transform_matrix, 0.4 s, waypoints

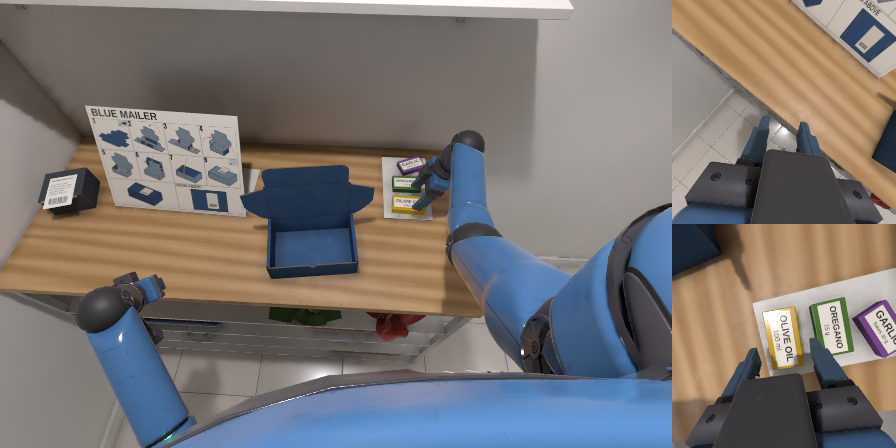R 596 -397 70, 11 32 -94, 94 -34 0, 70. L 458 328 143, 52 11 -85, 21 -98 0, 40. Base. Camera 96 -17 861, 50 -13 -85, -25 -97 0
right matrix: 0.316 0.942 0.115 0.596 0.885 -0.336 0.321 -0.397 0.341 0.000 -0.940 0.070; gripper: 0.070
left matrix: 0.832 0.207 0.515 0.458 0.174 -0.978 0.112 0.328 0.527 -0.003 -0.850 0.143; gripper: 0.040
base: 0.000 0.000 0.000

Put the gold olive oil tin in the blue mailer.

right matrix: 0.316 0.942 0.115 0.600 0.887 -0.336 0.318 -0.384 0.338 0.001 -0.941 0.026
left matrix: 0.832 0.207 0.515 0.459 0.174 -0.978 0.112 0.328 0.527 -0.004 -0.850 0.143
